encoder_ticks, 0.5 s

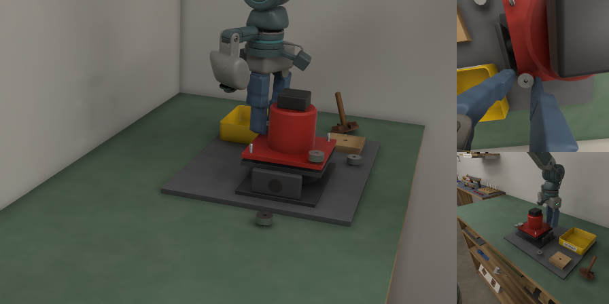R joints -7 48 85 0 47 16, 661 80 87, 0 0 -100, 14 99 0, 34. Torso joints 256. Camera 40 1086 488, 53 -77 -36, -82 -58 4
1964,2597,3009,2045,2582,2227,34,256

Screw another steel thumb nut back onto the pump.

1966,2593,3017,2049,2580,2036,0,256
